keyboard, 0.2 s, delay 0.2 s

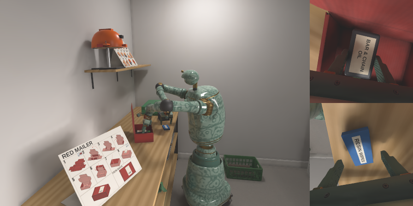R 92 612 1729, -6 94 34, -99 0 -16, 84. L -120 599 1502, -34 94 -3, -9 0 100, 57. Base. Camera 668, -1 23 97, 100 3 0

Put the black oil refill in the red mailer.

L> f15 w1 x10
